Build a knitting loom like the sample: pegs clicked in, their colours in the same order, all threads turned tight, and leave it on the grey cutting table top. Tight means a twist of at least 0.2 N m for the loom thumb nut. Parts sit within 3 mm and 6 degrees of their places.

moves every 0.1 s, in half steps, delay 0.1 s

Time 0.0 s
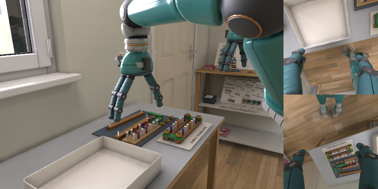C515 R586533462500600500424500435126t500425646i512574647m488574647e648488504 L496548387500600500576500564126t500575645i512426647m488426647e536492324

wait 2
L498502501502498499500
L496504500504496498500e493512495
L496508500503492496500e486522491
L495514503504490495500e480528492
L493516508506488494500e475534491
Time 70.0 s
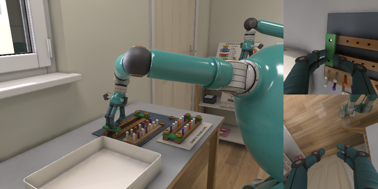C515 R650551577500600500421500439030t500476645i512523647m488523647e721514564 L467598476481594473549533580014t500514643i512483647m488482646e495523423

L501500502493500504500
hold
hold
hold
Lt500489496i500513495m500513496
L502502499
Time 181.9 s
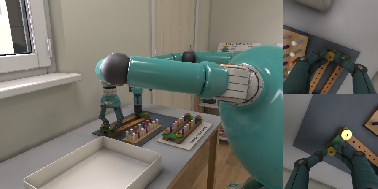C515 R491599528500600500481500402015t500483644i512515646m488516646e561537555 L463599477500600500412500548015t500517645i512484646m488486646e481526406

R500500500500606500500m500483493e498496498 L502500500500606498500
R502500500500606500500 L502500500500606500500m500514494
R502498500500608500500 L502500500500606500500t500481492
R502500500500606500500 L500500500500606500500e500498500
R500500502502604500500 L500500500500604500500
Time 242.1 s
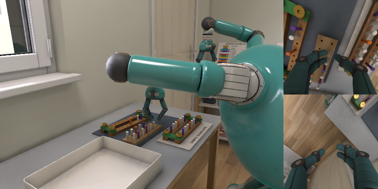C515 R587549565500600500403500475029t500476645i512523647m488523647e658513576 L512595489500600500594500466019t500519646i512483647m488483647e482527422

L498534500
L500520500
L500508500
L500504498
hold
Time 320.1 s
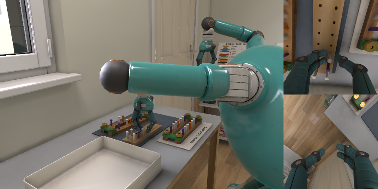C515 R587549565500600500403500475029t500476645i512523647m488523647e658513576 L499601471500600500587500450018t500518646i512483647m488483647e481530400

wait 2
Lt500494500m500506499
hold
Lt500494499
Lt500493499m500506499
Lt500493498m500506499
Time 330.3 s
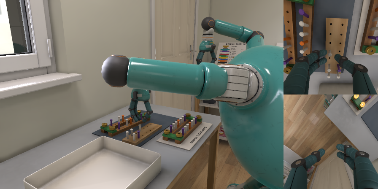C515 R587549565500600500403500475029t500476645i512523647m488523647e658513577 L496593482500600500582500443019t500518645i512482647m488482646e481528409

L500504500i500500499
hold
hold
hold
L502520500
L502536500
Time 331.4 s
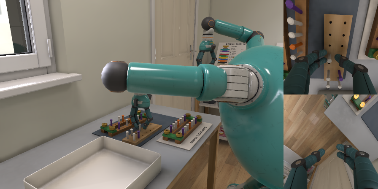C515 R587549565500600500403500475029t500476645i512523647m488523647e658513577 L496601482500600500582500443019t500518645i512482646m488483647e480531410

hold
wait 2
Lt500495500m500506499
hold
Lt500494500m500506499
Lt500494499m500506499
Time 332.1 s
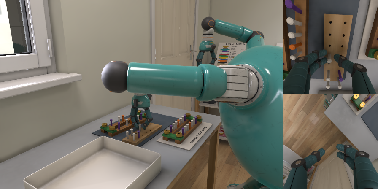C515 R587549565500600500403500475029t500476645i512523647m488523647e658513577 L496601482500600500582500443012t500514645i512482646m488487646e480532410

Lt500493499m500506499
Lt500494499m500506499
Lt500493498m500506498
Lt500492498m500508497
Lt500492498
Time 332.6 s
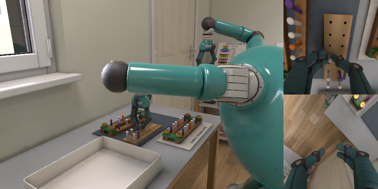C515 R587549565500600500403500475029t500476645i512523647m488523647e658513577 L496601482500600500582500443005t500508645i512482646m488490646e480532410

Lt500492497
Lt500492497m500508497
Lt500492496m500508497
hold
L500498500
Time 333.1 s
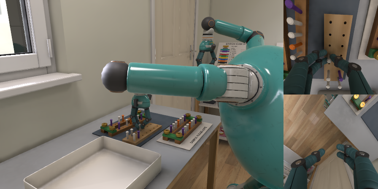C515 R587549565500600500403500475029t500476645i512523647m488523647e658513577 L496601482500600500582500443003t500506645i512482646m488489647e480531410

L500488500
L500474502e502480502
L498452502
L495438503500500502500
L470442512499500506500
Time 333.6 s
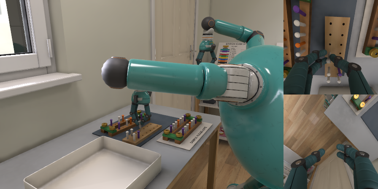C515 R587549565500600500403500475029t500476645i512523647m488523647e658513576 L495593482500600500582500443003t500505644i512482646m488488647e481526409

L444458526498500511500
L424478536499500515500
L418498537499500515500
L442522526498500511500
L472540514499500506500
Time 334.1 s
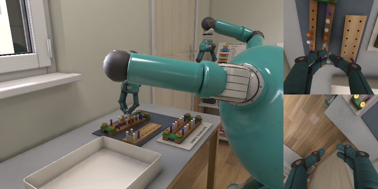C515 R587549565500600500403500475029t500476645i512523647m488523647e658513576 L478586490490599499582508443003t500505644i512482646m488488647e482526416

L489536504501500504500
L498522500
L502510500e500498500
Le500496502
hold
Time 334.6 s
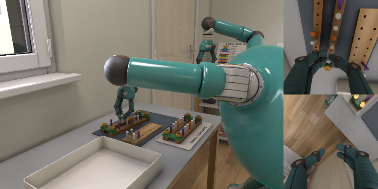C515 R587549565500600500403500475029t500476645i512523647m488523647e658513577 L476593491488599499582510443003t500505644i512482646m488488647e481528417

L500500500
hold
hold
hold
L502512500492500502500
L502520500487500505500
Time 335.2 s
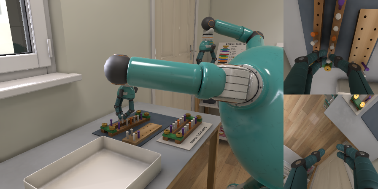C515 R587549565500600500403500475029t500476645i512523647m488523647e658514577 L476594491487599497582509443003t500505644i512482646m488488647e481528419

L502518500
L500510500
L500506498
L500504500
hold
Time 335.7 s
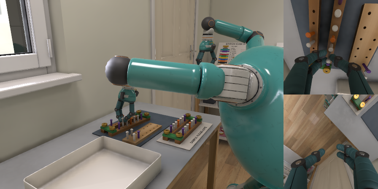C515 R587549565500600500403500475029t500476645i512523647m488523647e658514577 L476597491486599493581508443003t500505644i512482646m488488647e482529421

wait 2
L502502500
L502506500
L502508500
L500508500
hold
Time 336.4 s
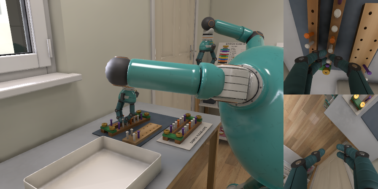C515 R587549565500600500403500475029t500476645i512523647m488523647e658514577 L477598491486599493581508443003t500505644i512482646m488488647e481530421

hold
hold
L500504500
L500508500
L500510500
L500510500
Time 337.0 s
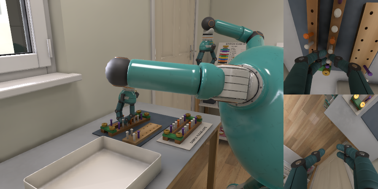C515 R587549565500600500403500475029t500476645i512523647m488523647e658514577 L477599491485599494581508443002t500504644i512482646m488488647e481530421

hold
hold
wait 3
Lt500505500i500496501m500497500
Lt500504499i500496500
Lt500504499m500497499
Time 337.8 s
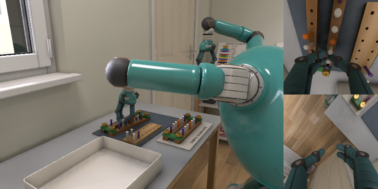C515 R587549565500600500403500475029t500476645i512523647m488523647e658514577 L477599491485599493581508443005t500506643i512481647m488486647e481531421

Lt500505500m500497499
Lt500508502m500496500
Lt500509502m500495500
Lt500507502m500496500
Lm500497500
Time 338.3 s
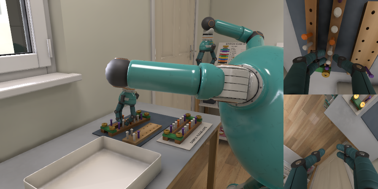C515 R587549565500600500403500475029t500476645i512523647m488523647e658514577 L477600491486599493581508443019t500516644i512479646m488481646e481531421

Lt500502501
hold
hold
L500484498503500493500t500502500i500502500m500502500
L498470498505500487500
L494460501509500482500t500501500
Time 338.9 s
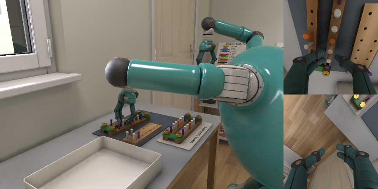C515 R587549565500600500403500475029t500476645i512523647m488523647e658514577 L476597491490599495582505443023t500520646i512480646m488480646e481530419

L489460504510500480500
L475476509505500487500
L465494511
L476506511
L487512507
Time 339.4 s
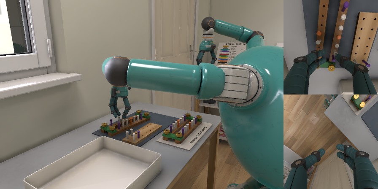C515 R587549565500600500403500475029t500476645i512523647m488523647e658514577 L471592493500600500582500443022t500520646i512480646m488481646e481530419

L494512501
L497508496
L499508496
L502512498
L502514498
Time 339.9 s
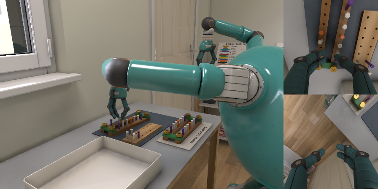C515 R588549565500600500403500475029t500476645i512523647m488523647e658514577 L470593493500600500582500443020t500518645i512480646m488481646e481531419

L501516496t500503501
L501518496
L502518498t500505502
L502516498
Lt500506502
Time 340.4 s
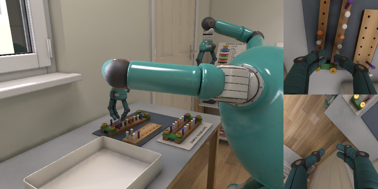C515 R588549565500600500403500475029t500476645i512523647m488523647e658514577 L470594493500600500582500443020t500518644i512480646m488481646e481531419

hold
Lt500506503
Lt500506503
L502508498t500502502i500502500m500501500
L505494493500498500500t500499500m500503500
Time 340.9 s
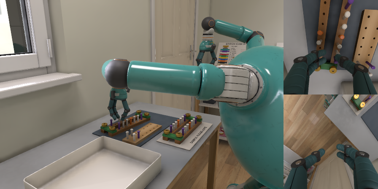C515 R588549565500600500403500475029t500476645i512523647m488523647e658514577 L471594493500600500582500443021t500519645i512481646m488481646e481531419

L511480484500492500500t500494498i500505499m500506499e500482480
L529478460500478502500t500499500i500501500m500501500e499476455
L548488435500462502500m500499500e500476429
L556496423500456500500t500503501
L554502424500458498500
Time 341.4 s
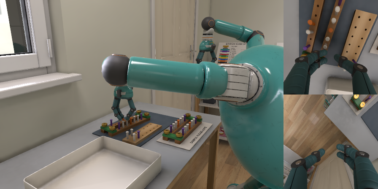C515 R587549565500600500403500475029t500476645i512523647m488523647e658513576 L480591480499600500594501465017t500518645i512483646m488483646e481526405

L543508440500466498500
L529510460500476498500
L514512481
L505512493
L500508500500500500500
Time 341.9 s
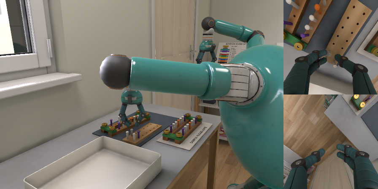C515 R587549565500600500403500475029t500476645i512523647m488523647e658513576 L487593470500600500598500483019t500519645i512483646m488483646e482526396

hold
hold
L500502500
hold
L500500500
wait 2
L500518500
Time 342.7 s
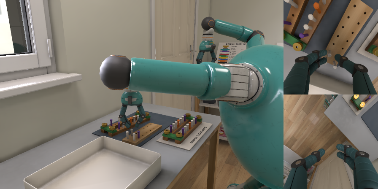C515 R587549565500600500403500475029t500476645i512523647m488523647e658513576 L487594470500600500598500483019t500519645i512483646m488483646e482526396

L500534500
L500532500
L500520500
L500510500
L500506500
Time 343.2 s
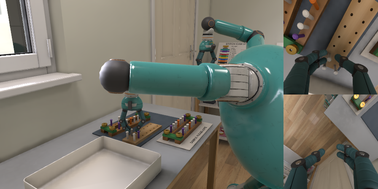C515 R587549565500600500403500475029t500476645i512523647m488523647e658513576 L487600470500600500598500483019t500519645i512483646m488483646e482529397

hold
hold
hold
Lt500494500m500505500
hold
Lt500494500m500505500
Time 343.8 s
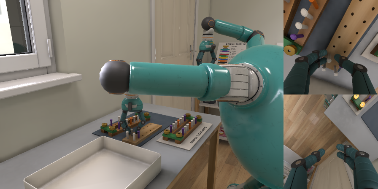C515 R587549565500600500403500475029t500476645i512523647m488523647e658513576 L487601470500600500598500483013t500515645i512483646m488486646e482529397

Lt500493499m500506499
Lt500493498m500506498
Lm500506498
Lt500493498m500506498
Lt500493498
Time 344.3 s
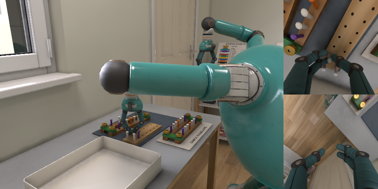C515 R587549565500600500403500475029t500476645i512523647m488523647e658513576 L487601470500600500599500483005t500508644i512483646m488490646e482529397

Lm500507498
Lt500493498
Lm500508497
hold
L500498502
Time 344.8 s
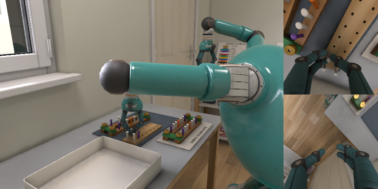C515 R587549565500600500403500475029t500476645i512523647m488523647e658513576 L487601470500600500599500483003t500506645i512483646m488489647e482529397

L500486502
L500472500
L500450500
L499434506
L495442538498500502500e500474541
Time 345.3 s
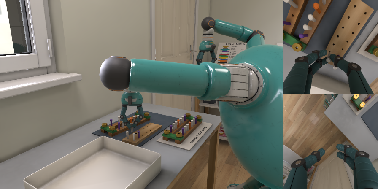C515 R587549565500600500403500475029t500476645i512523647m488523647e658513576 L487590471500600500599500483003t500506645i512483646m488489647e482525396

L494464573495500505500e496482580
L493484597495500505500e497494607
L491496606495500507500
L489498606496500509500
L491500606496500509500
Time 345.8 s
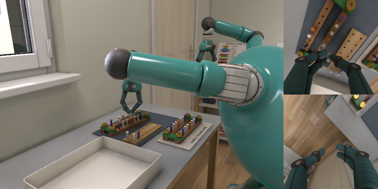C515 R587549565500600500403500475029t500476645i512523647m488523647e658513577 L484585496495600496598504483003t500506645i512483646m488489647e483524424

L491500608495500507500
L492504602495500507500
L493522577497500507500
L495538546
L496534519
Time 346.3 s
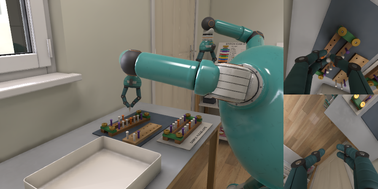C515 R587549565500600500403500475029t500476645i512523647m488523647e658513577 L482589519490599492598508483003t500506645i512483646m488489647e491528449

L499522504
L500510500
L500504500500500502500
L500502500
hold
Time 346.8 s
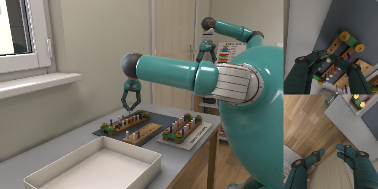C515 R587549565500600500403500475029t500476645i512523647m488523647e658513577 L482593519489599492598509483003t500506645i512483646m488489647e492530450

hold
L502510498505500495500
L502520498508500490500
L500518498507500493500
L502512500
hold
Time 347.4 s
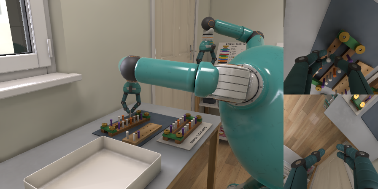C515 R587549565500600500403500475029t500476645i512523647m488523647e658513576 L483596519494600496598505483003t500506645i512483646m488489647e490532447

L500504500
hold
hold
hold
L500502500
L500506500
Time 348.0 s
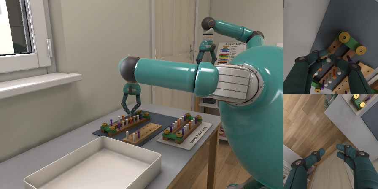C515 R587549565500600500403500475029t500476645i512523647m488523647e658513577 L483597519494600496598505483003t500506645i512483646m488489647e490532447

L500508500
L500506500
L500504498
hold
L500502500
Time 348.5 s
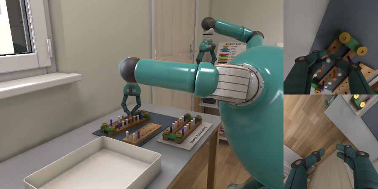C515 R587549565500600500403500475029t500476645i512523647m488523647e658513577 L483598519494600497598506483003t500506645i512483646m488489647e490533447

hold
L500502500
L500504500
L500506500
L500508500
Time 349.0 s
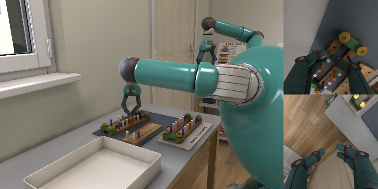C515 R587549565500600500403500475029t500476645i512523647m488523647e658513577 L483598519494600497598506483002t500505645i512483646m488489647e490533447

L500510500
hold
hold
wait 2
Lt500504499i500496500m500497499
hold
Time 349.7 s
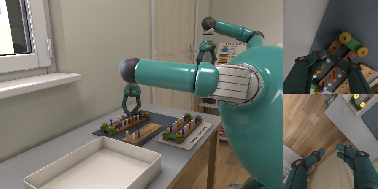C515 R587549565500600500403500475029t500476645i512523647m488523647e658513577 L483599519494600497598506483003t500506644i512482646m488488646e490533447

Lt500504499m500497499
Lt500504499m500497499
Lt500507501m500495500
Lt500508502m500494501
Lt500507502m500494502
